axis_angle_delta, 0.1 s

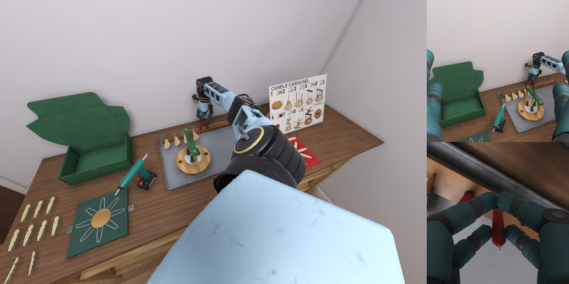R 448 -646 87, 7 -2 -100, -20 -98 0, 0, tips 19 -7 130, 19 6 130, -19 14 131, -19 -13 131. L 350 134 685, 47 -88 -7, -88 -47 -1, 112, tips 19 66 131, 19 -66 131, -19 -66 131, -19 66 131. Base. Head -63 49. Camera 90 -71 654, 30 -58 -76, -89 -46 0

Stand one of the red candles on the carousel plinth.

right position: 1.2 1.9 6.2; rotation: 0.06 0.05 1.00 1.0; gripper: 0.0; thumb: 0.0 0.3 -0.1; index: 0.0 -0.3 -0.2; middle: 0.0 -0.4 -0.2; ring: 0.0 0.4 -0.2
left position: 0.0 0.0 0.0; rotation: -0.64 -0.77 0.07 0.1
base: 0.0 0.0 0.0
